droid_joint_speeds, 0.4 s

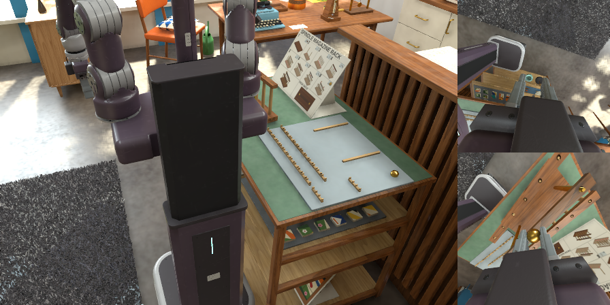R joints 20 30 23 77 0 51 -80, 481 -341 297, -1 1 -100, 86 -50 -1, 27. L joints 19 -2 29 124 0 29 77, 300 275 301, 1 0 -100, 99 12 1, 34. Torso joints 844. Base. Camera -914 190 908, 74 -26 -62, -34 -94 -1

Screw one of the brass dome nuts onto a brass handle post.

[0.01, -0.07, 0.02, 0.07, 0.00, -0.04, -0.01, 1.00, 0.03, -0.05, 0.00, 0.05, 0.01, -0.02, -0.04, 0.64, 0.000, 0.214, -0.007, 0.010]
